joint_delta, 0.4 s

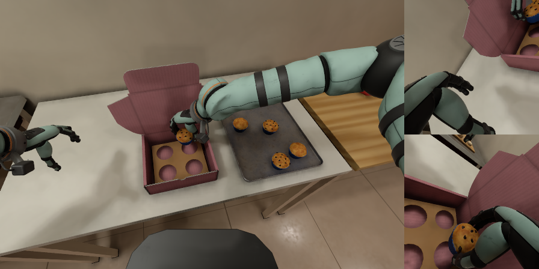R joints 94 37 -96 104 76 -42 52, 432 52 120, -1 -1 -100, 49 87 -1, 52, tips 13 8 105, 20 72 105, 5 73 105. L joints -20 85 20 140 82 -72 61, 337 345 175, 0 0 -100, -99 13 0, 70, tips 13 2 104, 18 -80 105, 4 -81 105. Torso joints 303. Base. Head 0 50. Camera 104 2 572, 59 0 -81, 0 -100 0

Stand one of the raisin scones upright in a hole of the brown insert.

R522374510405507479546485t500503500i500498500m500499500 L501501500501500499502501t500500500i500500500m500500500
